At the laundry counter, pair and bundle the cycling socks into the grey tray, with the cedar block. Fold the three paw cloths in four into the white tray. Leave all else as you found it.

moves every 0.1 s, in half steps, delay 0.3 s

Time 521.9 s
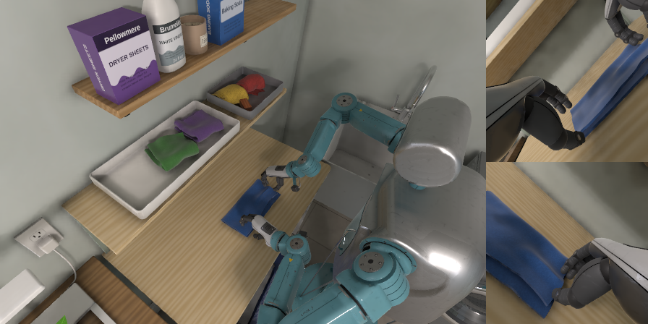C548 R535727412491600498415493553029t515525624i521569625m504569625e601657457 L513723361459587528563549440047t515484624i521422625m504422626e521685265

R491512492 L484484497492522494500
R495510496501500498500 L481484497491526495500
R498506499t500497500i500502500m500502500 L483484499491526495500
R501506498m500503500 L483486499492528494500
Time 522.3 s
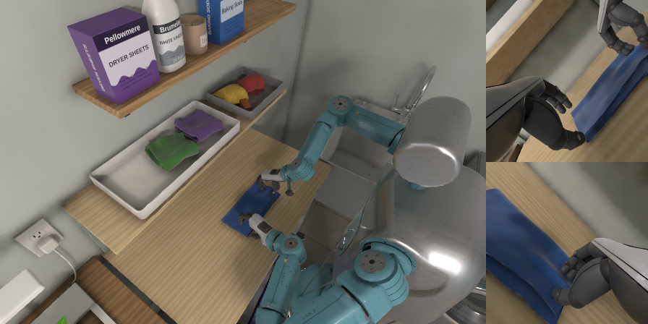C548 R531729409497600501415497553029t515525624i521569625m504569625e595657452 L511721361463589528558546433047t515484624i521422625m504422626e521679261

R504504498t501496500i501504500m500504500 L484490500494528495500
R505504497t501494501i501505501m500506501 L486492501495530496500
R505504497t501492501i501505501m500506501 L487494500494530498500
R507504495t500490501i500507500m500507501 L487496500493530496500
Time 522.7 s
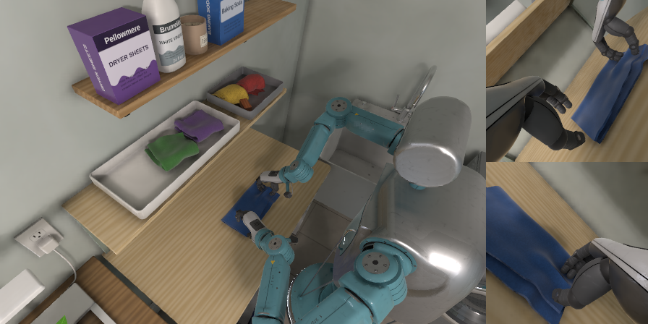C548 R531730409497600502415497553030t515524624i521569625m504569625e595658451 L508718361472592528545539420047t515484624i521422625m504422626e522670256

R508504496t500490501i500506500m500506501 L489496501494530495500e493470502
Rt500490500m500505500 L487496502495530496500
Ri500503500 L487496502494528498500
R502500501t500491500 L489498504494528498500
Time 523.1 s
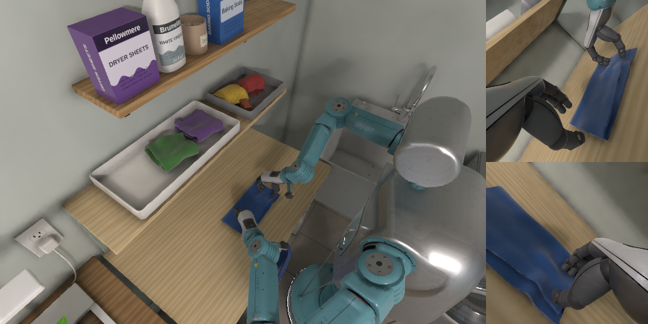C548 R532730408497600502415497553038t515521624i521575626m504575625e595658451 L505717361481594529527534410047t515484624i521422625m504422626e522665253

R503494503t500496501i500501500 L489500504494530498500
R505486504500498503500t500505500i500496500m500499500 L490502505494530498500
R505476510500496506500t501514498i499491499m500496499 L492502506493530496500
R507468516499492507500t501520496i499488498m500493499 L494504510493530496500
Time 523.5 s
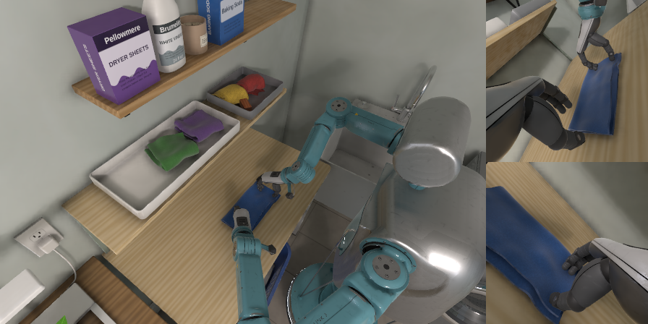C548 R532729408497600502415497553047t515517624i521578625m504579625e595658451 L503716361489595529508530405047t515484624i521422625m504422626e520659256

R510466522499488507500t500497500i500501500m500498500 L495506512494530498500
R512462532499484507500 L495508512494530498500
R518462541500482506500m500502501 L495508512494530498500
R521464549500480506500 L494508513493530499500
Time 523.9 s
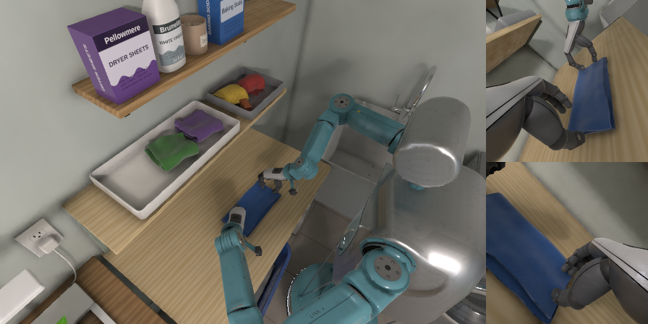C548 R533725410494600502413494550030t516527623i521570624m504575624e598655454 L501716363498597526487525404047t515484624i521422625m504422626e517659261

R524468555500478506500 L494510513493530499500e482502545
R525472558502478504500 L495508512496526499500
R524474555505478504500 L497506510496524499500
R523480551505478504500 L496506507494520500500
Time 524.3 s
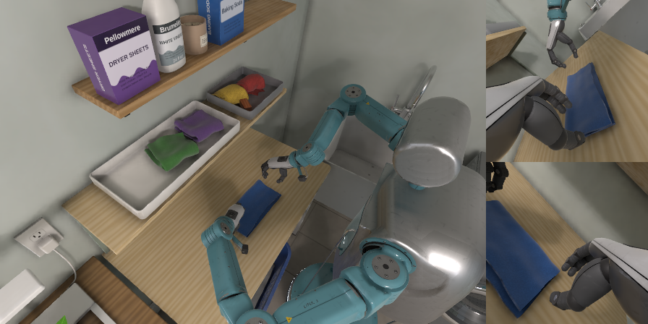C548 R537717418489599501408490538042t515518624i521575625m504576625e610650463 L500718365504598521466521408047t515484624i521422625m504422626e513662269

R520484551505482504500e561484518 L495506506494516500500
R518488544504484501500 L496504505497510500500
R514492536503486500500 L499502504498506499500
R511494528501490498500
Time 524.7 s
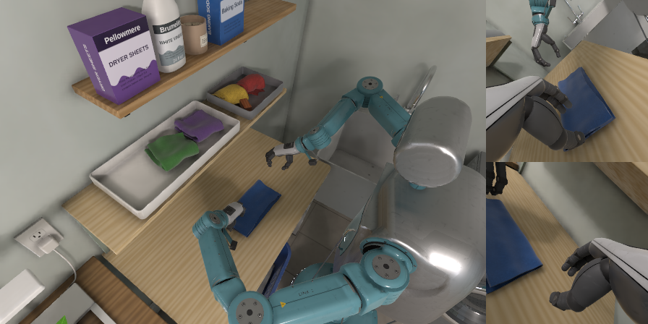C548 R542711430485599501403485522043t515518624i521575625m504576625e626646470 L500720367508598516450518415047t515484624i521422625m504422626e510663278

R509498518 L500500500
R505500510500498500500
hold
R500500500
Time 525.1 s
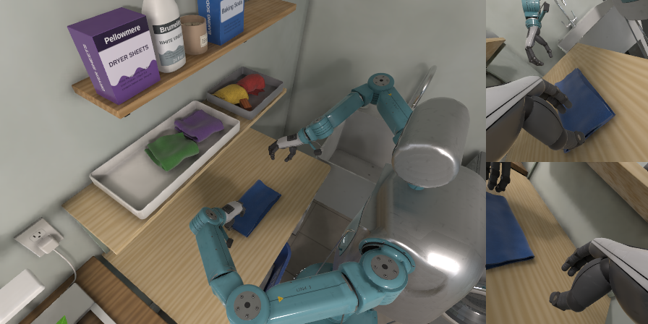C548 R545709438485599502402485511043t515518624i521575625m504576625e636644472 L499720368510598514445517418047t515484624i521422625m504422626e509664281

hold
hold
L500502500
L500506500499502502500
L500510500
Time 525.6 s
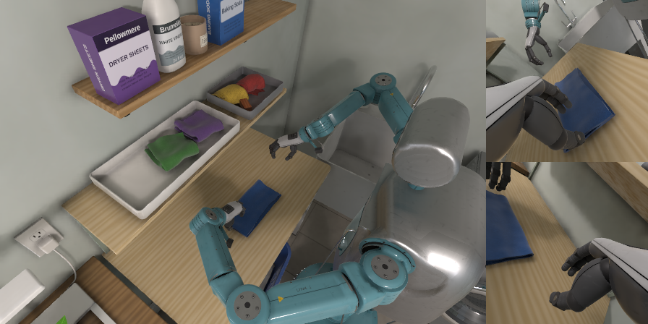C548 R545709439485599501402485510043t515518624i521575625m504576625e637644472 L499720368510599514446517418047t515484624i521422625m504422626e509664281

L502514501
L502518501499502502500
L500520500497502503500
L500522500e499500510
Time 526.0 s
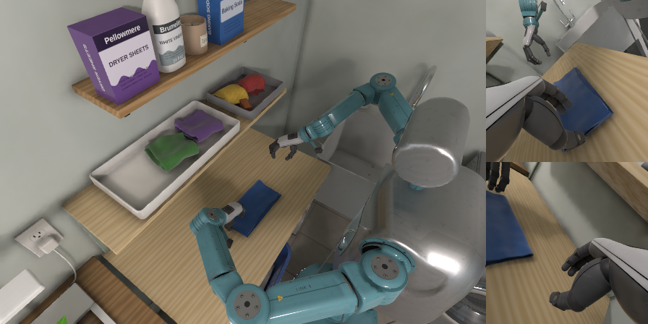C548 R545709439485599502402485510043t515518624i521575625m504576625e637644472 L499722368509599514445516418047t515484624i521422625m504422626e509664281

L500522500497502500500
L500520500497502503500
L500518500
L500512500
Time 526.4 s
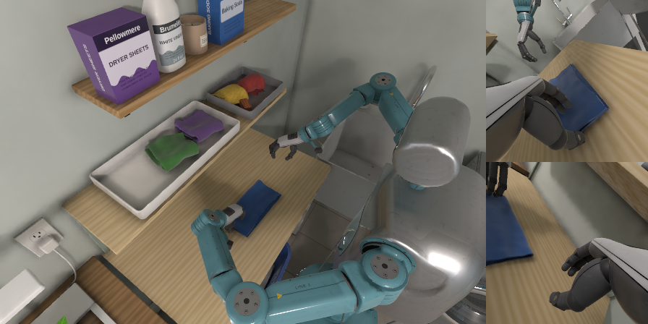C548 R545709439485599501402485510043t515518624i521575625m504576625e637644472 L499726368508599512444515419047t515484624i521422625m504422626e509665282

L500506500
hold
L500500500498502499500
hold
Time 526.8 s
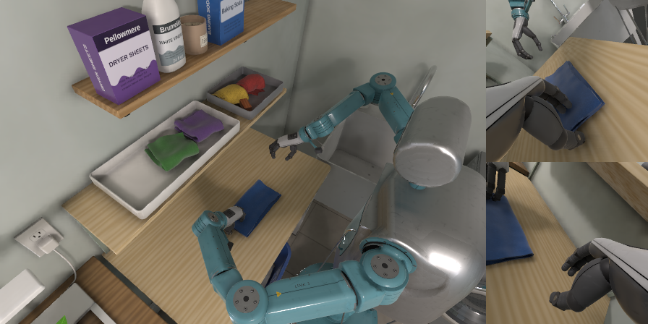C548 R545709439485599501402485510043t515518624i521575625m504576625e637643472 L499729368507599511443513419047t515484624i521422625m504422626e509666284

L500500500500500500500
hold
hold
hold
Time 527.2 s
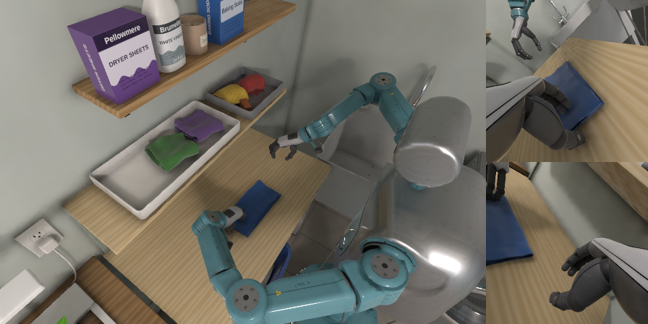C548 R545709439485599501402485510043t515518624i521575625m504576625e637643472 L499730368508599510442513419047t515484624i521422625m504422626e509666284

L500502500
L500504500
hold
L500504503
hold
L500504500t500496500i500503500m500503500
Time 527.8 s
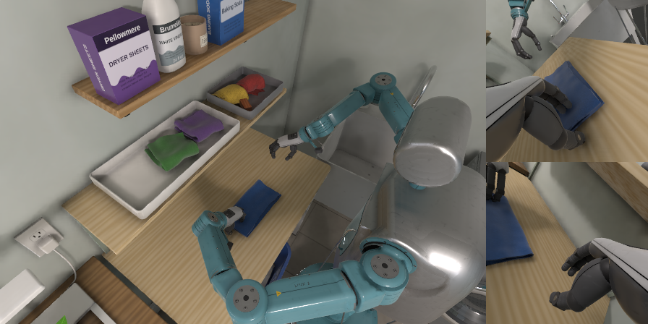C548 R545709439485599501402485510043t515518624i521575625m504576625e637643472 L499730368507599511442513419047t515484624i521422625m504422626e509667284

L502504501503500497500t500495500m500502500
L503504503505500497500t500488499i500507499m500504499
L502504504505500497500t501480497i500511498m500506499
L502502504505500497500t501480496i500512498m500507499
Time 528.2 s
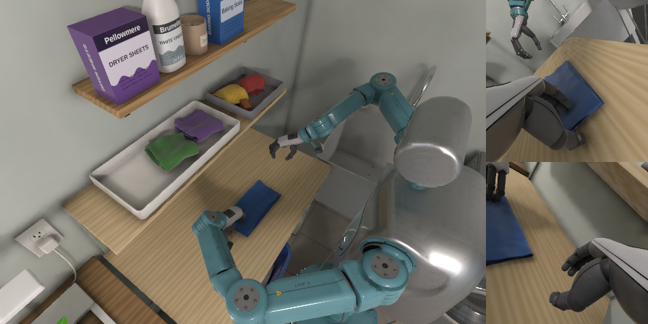C548 R545709439485599502402485510043t515518624i521575625m504576625e637643472 L499730368507599510442513419047t515485624i521423625m504423625e509667284

L503500505504500495500t502480494i499513497m500509498
L503502503504500495500t501484495i499512497m500509498
L505504504505500497500i500510497m500508498
L503502505505500497500t500492497i500508498m500506499
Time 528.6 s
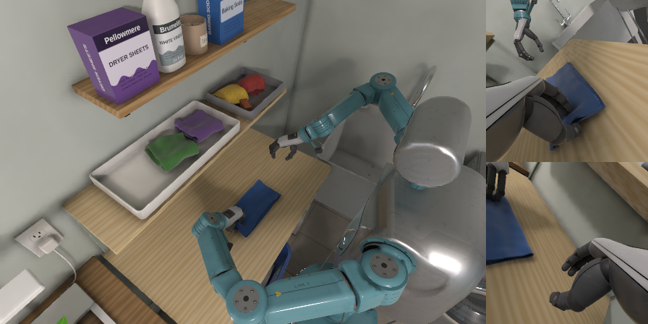C548 R545709439485599501402485510043t515518624i521575625m504576625e637643472 L500730369510599514443517420021t516467622i521434624m504429625e509668284

L502504504505500497500t501491497i500509498m500505499
L503504503505500497500t501490497m500505500
L503504503507500495500t501488496i499510497m500505499
L502504504508500494500t501487495i499511496m500506499
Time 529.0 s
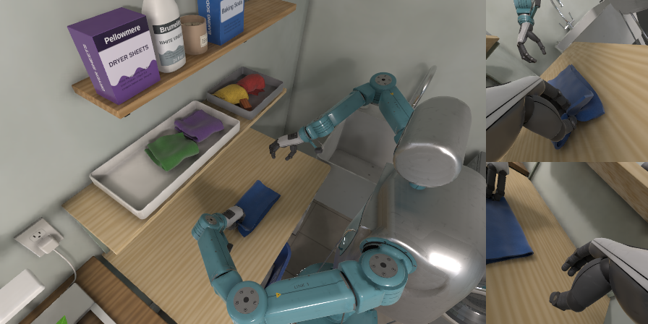C548 R545709439485599502402485510043t515518624i521575625m504576625e637643472 L501730370512598517443521420004t517458620i521441623m504438623e510670284

L502502504508500494500t501486495i499513496m500506499
L503502503507500495500
Lt501485494m501506498
L502504501501500498500t501484493i500514495m501507498
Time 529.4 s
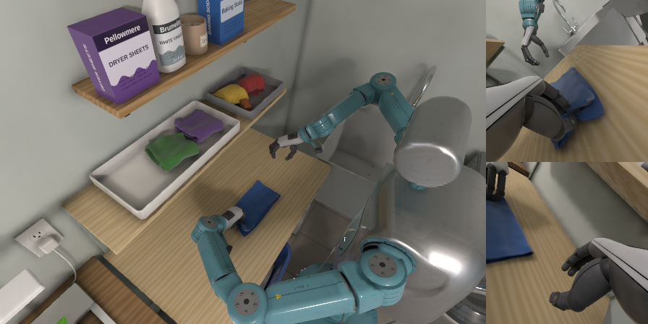C548 R545709439485599502402485510043t515518624i521575625m504576625e637643472 L501731371516596522444527422002t517457621i520441624m504440623e510672284

hold
hold
L500504500t501483492i500515494m500507497
hold
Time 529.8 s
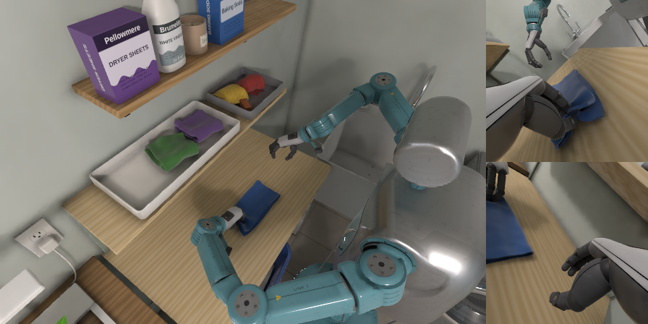C548 R545709439485599502402485510043t515518624i521575625m504576625e637643472 L501731371518595525445531423001t516458621i520442624m504442624e510673284

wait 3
L500500500
L502498501500500500500
L502494501
L503488503
L503482505t501482492
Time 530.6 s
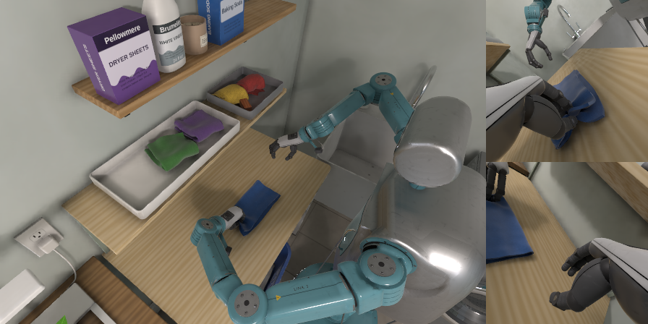C548 R545709439485599501402485510043t515518624i521575625m504576625e637643472 L501730371518595526445531423000t517458622i522443624m504442624e510673284

L503478505
L505478507
L506480508499500502500
L507480511497500503500
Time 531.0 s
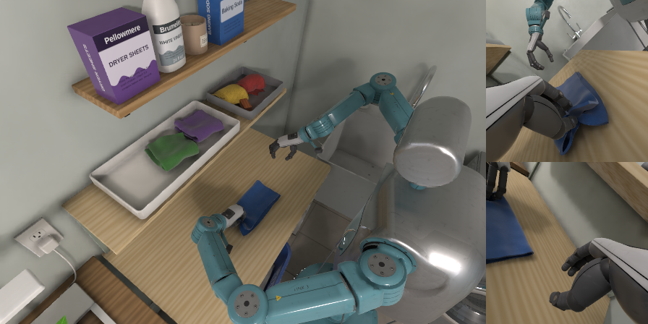C548 R545709439485599501402485510043t515518624i521575625m504576625e637643472 L502727372518595526445531423000t517458622i522443624m504443624e510672283

L507482511496500502500
L506484508496500502500
L505484507
L503490505499500502500
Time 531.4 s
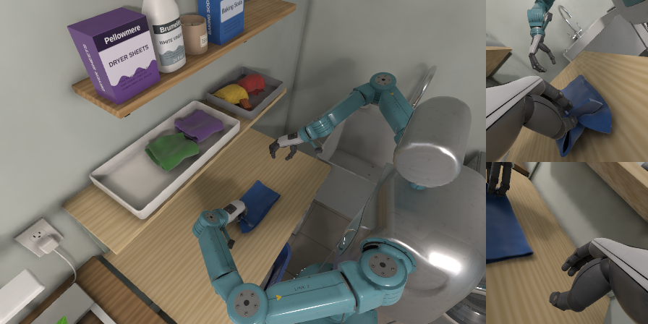C548 R545709439485599502402485510043t515518624i521575625m504576625e637643472 L503723374517596524445530422000t517458622i522443624m504443624e510670283

L503494503
L502496501
hold
hold
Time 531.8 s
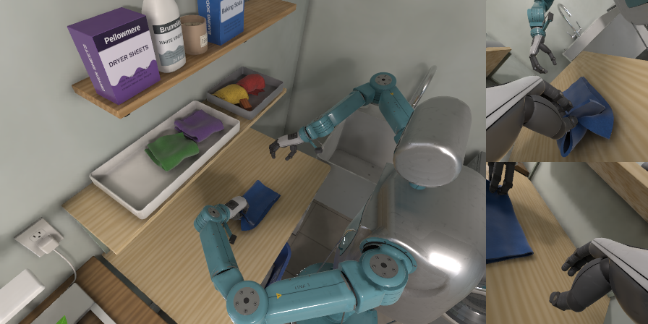C548 R545709439485599502402485510043t515518624i521575625m504576625e637643472 L504720375516596523444528422000t517458622i522443624m504443624e509668284

hold
L503500503499500502500
L503498505
L507492511496500502500
L510490513496500502500
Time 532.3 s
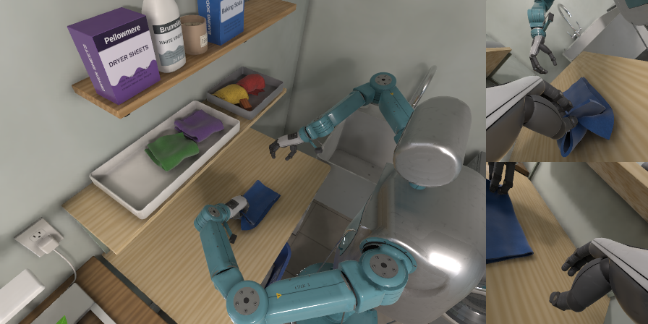C548 R545709439485599501402485510043t515518624i521575625m504576625e637643472 L504720375516596523444527422000t517458622i522443624m504443624e509668284

L513488516495500503500
L511484518495500503500e494480516
L513484519495502503500e494478519
L514486520493502505500
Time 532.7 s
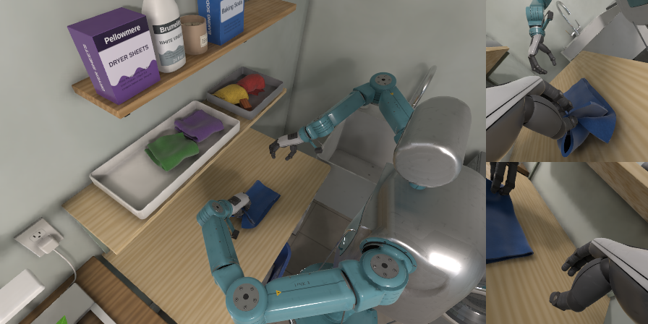C548 R545709439485599501402485510043t515518624i521575625m504576625e637643472 L506718378514597520444525421000t517458622i522443624m504443624e509666286

L516488521493500505500
L516490521493500505500
L516492521493502505500
L516494521492502506500
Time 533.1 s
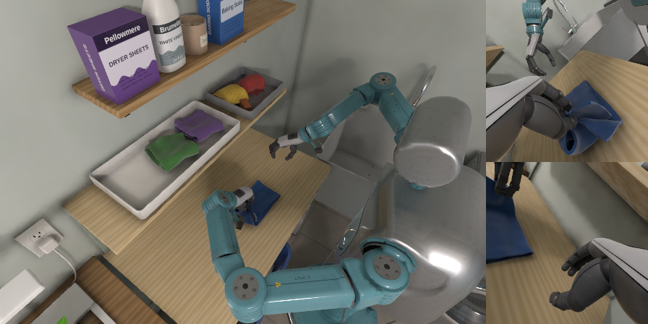C548 R545709439485599502402485510043t515518624i521575625m504576625e637643472 L509715382511598515443519420000t517458622i522443624m504443624e508662290

L516494524492502506500
L516494524492500506500t501482492
L517496523492500506500
L517498523492502506500
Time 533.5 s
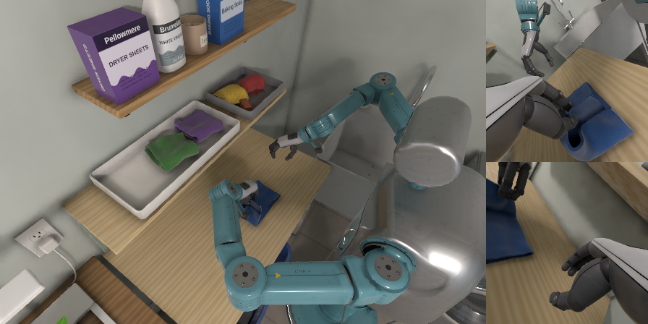C548 R545709439485599502402485510043t515518624i521575625m504576625e637643472 L512714386507599510441512420000t517458622i522443624m504444624e507659295

L515500523492502506500m501506498
L516502524492502506500e502480538
L517502523492502506500
L517502523492502506500t501481492i498515494
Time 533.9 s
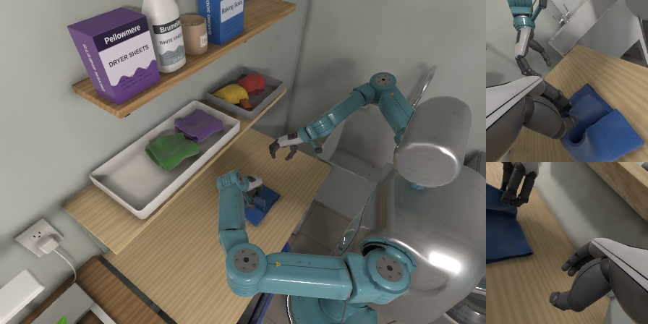C548 R545709439485599502402485510043t515518624i521575625m504576625e637643472 L516713391503600503440504420000t517458622i522443624m504444624e507657301

L514504520492500506500
L511504518493500505500
L508502512m500506497
L506500508499502502500t501480491
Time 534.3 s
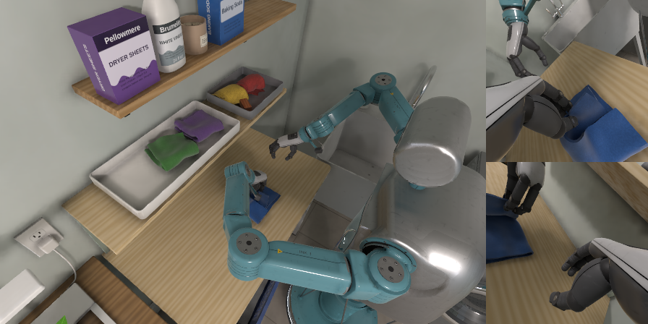C548 R545709439485599502402485510043t515518624i521575625m504576625e637643472 L519714396498600497439497421000t517458622i522443625m505444624e507653309

Lm500507497
L502500501499500502500
hold
hold
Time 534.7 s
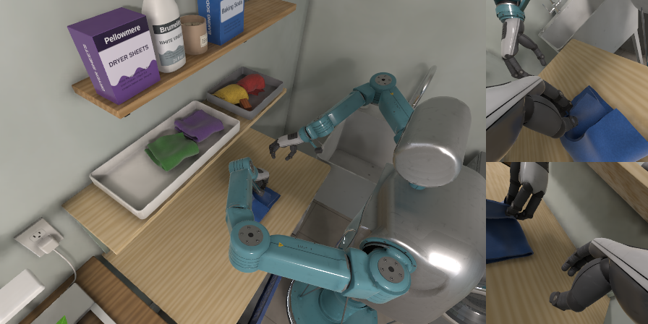C548 R545709439485599502402485510043t515518624i521575625m504576625e637643472 L521714398496600494439493421000t517458622i522443625m504444624e508652313

hold
L502502501
L503502505499500502500
L508504509496498502500
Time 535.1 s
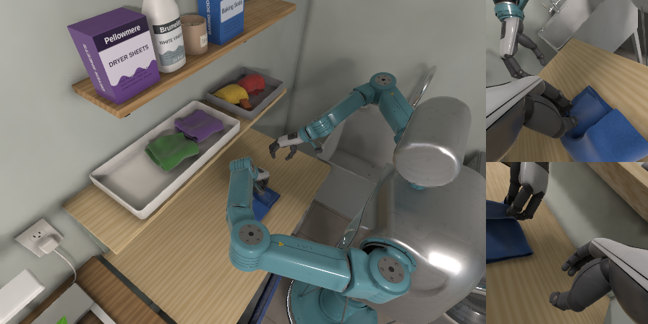C548 R545709439485599501402485510043t515518624i521575625m504576625e637643472 L521714398496600494439492421000t517458622i522443625m504444624e508652314

L510506513495498503500
L511506515493498505500
L514508517493498505500
L513508519495498506500
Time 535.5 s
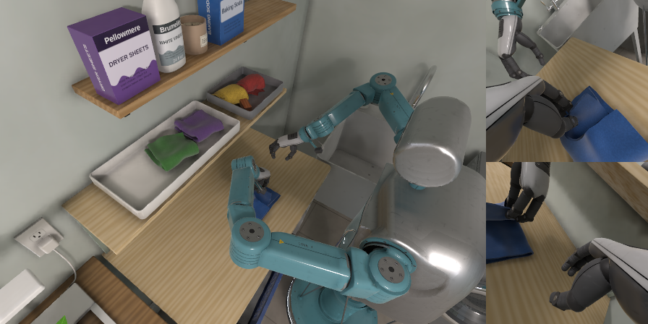C548 R545709439485599502402485510043t515518624i521575625m504576625e637643472 L522715399495600492440490421000t517458622i522443625m504445624e509652315

L513510519495498506500
L514510517492498506500
L513512516492498506500
L513514516493498505500
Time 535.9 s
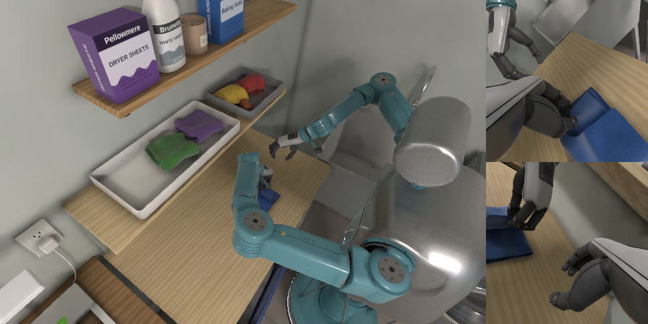C548 R545709439485599502402485510043t515518624i521575625m504576625e637643472 L524716403491599487441484420000t517458623i522443625m504445624e510651321

L513514516493498505500i498515494
L511516515492500506500e515494531
L511516515492498506500e517492533
L510514513493498505500i497515494
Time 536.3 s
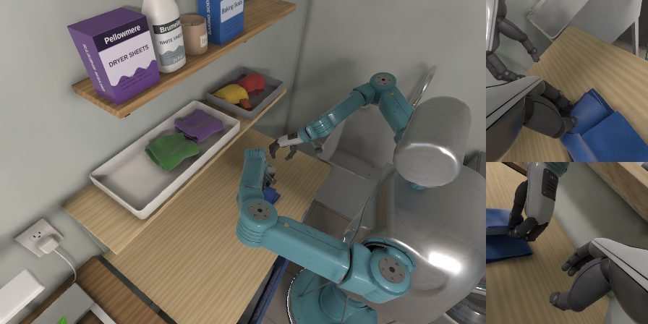C548 R545709439485599502402485510043t515518624i521575625m504576625e637643472 L527719406487597482443478421000t517459623i522444625m504445624e513650328

L509512511495500503500t501479491
L506510508497500503500
L503506505
L503502503499500502500i499516493
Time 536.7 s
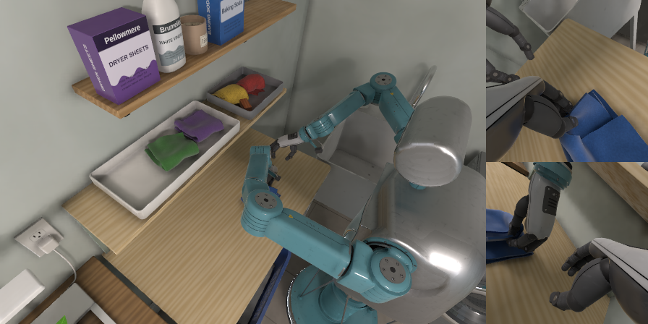C548 R545709439485599501402485510043t515518624i521575625m504576625e637643472 L529722409483596476445471422000t516459623i521444625m504445624e516650334

hold
Li500516493
hold
hold
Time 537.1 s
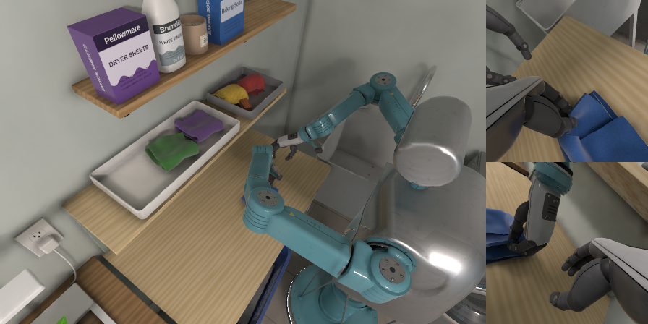C548 R545709439485599502402485510043t515518624i521575625m504576625e637643472 L530724410482595475446469422000t515459623i520444625m504445624e517650337

hold
R502500504 L497504497m500507497
R505500507 L494506492
R507500511 L493508489
R508498512 L495506490
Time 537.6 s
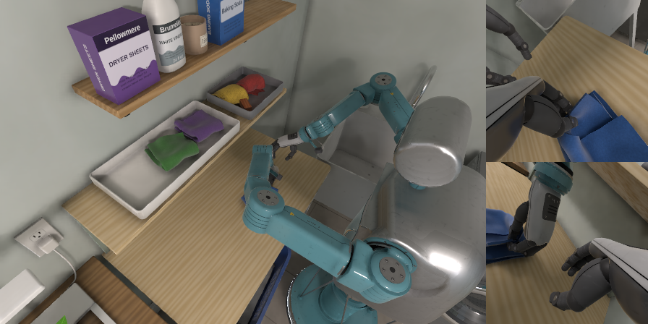C548 R545709439485599501402485510043t515518624i521575625m504576625e637643472 L530723410482595475446469422000t516459623i522444625m504445624e517650337

R511498518 Lt501485494i499511496m501503499
R513500519 L498500499t500497499i499503499m501499500
R514500520 L502498504t499510501i499493500m500491501
R514498520 L504496508t499507501i499497500m500495501
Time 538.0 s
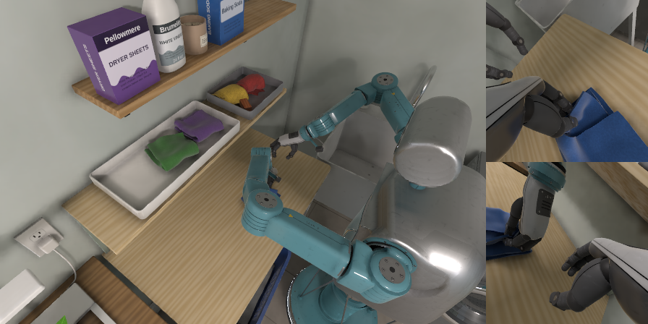C548 R547709441485599502402485510043t515518624i521575625m504576625e639643473 L529725408482595475446469422000t516459623i522444625m504446624e516651335

R513498519 L508496512t499513501i500491500m500491501
R510500516 L511496515t500505500i500497500m500497500
R507500514 L513496516t500508500i500493500m500493500
R504500508 L511494518i500495500
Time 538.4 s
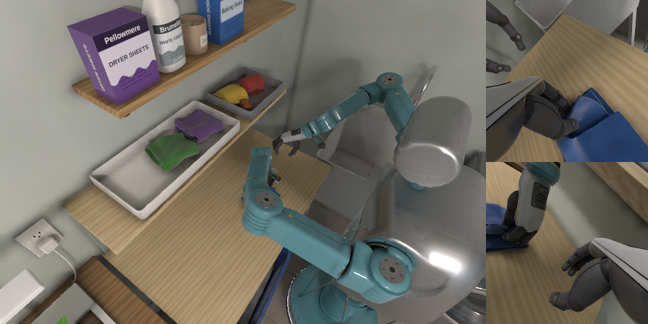C548 R550709446485599501402485510043t515518624i521575625m504576625e644644473 L529724409482595475446469422010t515465624i521440625m504439625e517651336

R502500504 L511490518
R502500501 L510486516
L511482512501506498500
L512480505500516500500
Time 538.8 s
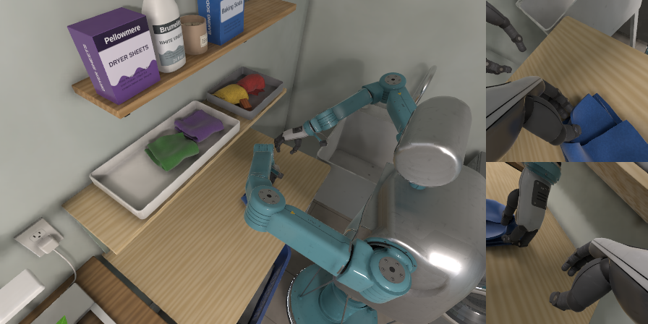C548 R551709448485599501402485510043t515518624i521575625m504576625e647644473 L531723412482595475446469422026t515473624i521433625m504433625e519651339

L511476496499524502500
L511474491497530503500e503486503
L511476483496534502500e503482503
L512480479496536502500
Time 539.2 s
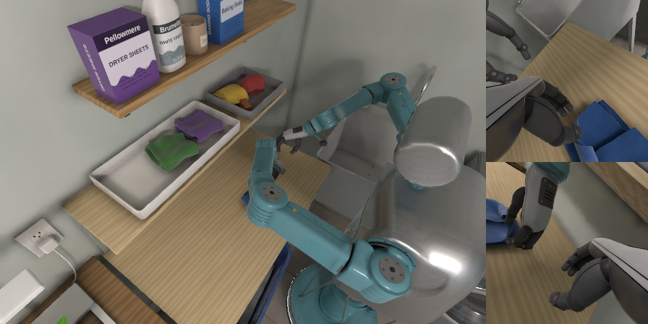C548 R551709448485599501402485510043t515518624i521575625m504576625e647644473 L534720415481595476441469425029t515475624i521431625m504431625e520650341

L512486476497536503500
L512490473499538504500
L511494472496538505500
L511496472496536505500
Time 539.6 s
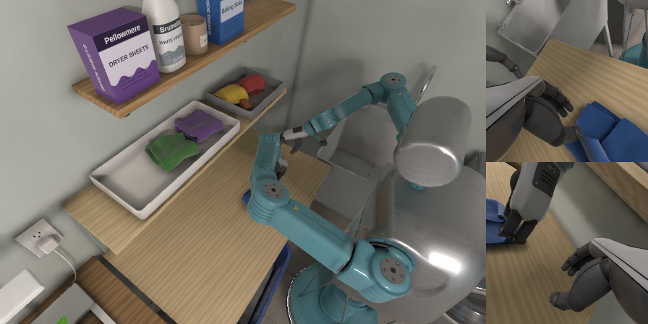C548 R552709448485599501402485510043t515518624i521575625m504576625e647644473 L536715412474594479426467442029t515475624i521431625m504431625e520647341

L512500471499536504500
L510502469499536504500
L507504470499536504500e495492490
L509504471499538504500
